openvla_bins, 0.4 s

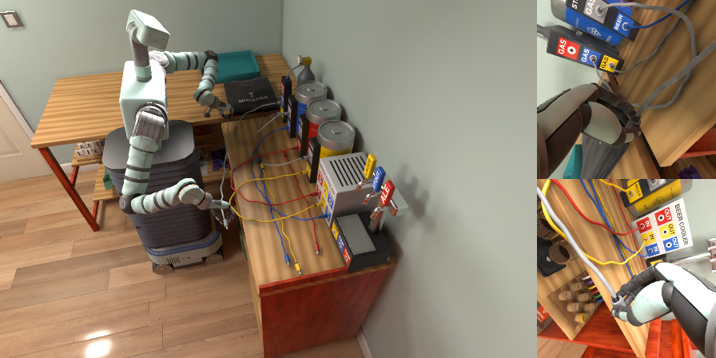R -166 162 1279, 17 86 48, 95 -28 17, 9, tips 12 27 104, 19 49 106, 4 49 104. L -218 -330 1749, -1 42 91, -97 21 -11, 10, tips 13 -27 104, 21 -50 106, 6 -50 105. Base. Camera 1114, -1 -69 -72

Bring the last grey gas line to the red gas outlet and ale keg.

118 91 88 128 126 126 0 128 128 128 128 128 128 128 128 128 138 78 79 128 128 128 0 129 125 126 127 129 127 128 129 128 128 128 128
